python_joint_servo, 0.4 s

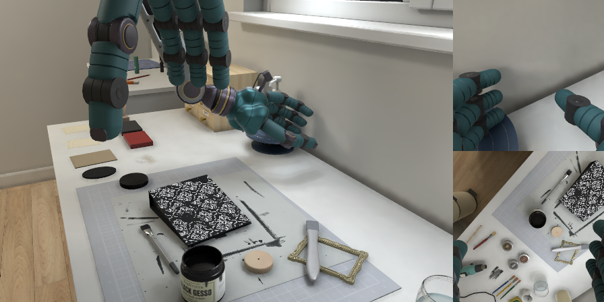R joints -38 57 -20 74 -2 59 -63, 737 145 353, 0 0 -100, 0 100 0, 202, tips 0 -119 232, 37 116 235, 0 116 235, -37 116 235. L joints 46 67 0 79 -18 -44 70, 839 777 93, 82 42 -39, 38 -91 -19, 87, tips 0 59 232, 37 -56 234, 0 -56 234, -37 -56 234. Torso joints 211. Camera 964 -273 465, -30 87 -39, 95 32 0
right.servo_j([-0.667, 0.997, -0.344, 1.292, -0.031, 1.035, -1.103])
right.gripper.move(0.202)
right.move_thumb(0.000, -0.119, 0.232)
right.move_index(0.037, 0.116, 0.235)
right.move_middle(0.000, 0.116, 0.235)
right.move_ring(-0.037, 0.116, 0.235)
left.servo_j([0.795, 1.167, 0.004, 1.373, -0.311, -0.770, 1.225])
left.gripper.move(0.087)
left.move_thumb(0.000, 0.059, 0.232)
left.move_index(0.037, -0.056, 0.234)
left.move_middle(0.000, -0.056, 0.234)
left.move_ring(-0.037, -0.056, 0.234)
torso.move(0.211)

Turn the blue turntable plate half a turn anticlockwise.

right.servo_j([-0.667, 0.987, -0.345, 1.296, -0.033, 1.041, -1.105])
left.servo_j([0.799, 1.144, 0.010, 1.399, -0.317, -0.771, 1.233])
left.gripper.move(0.091)
left.move_thumb(0.000, 0.062, 0.232)
left.move_index(0.037, -0.059, 0.234)
left.move_middle(0.000, -0.059, 0.234)
left.move_ring(-0.037, -0.057, 0.234)
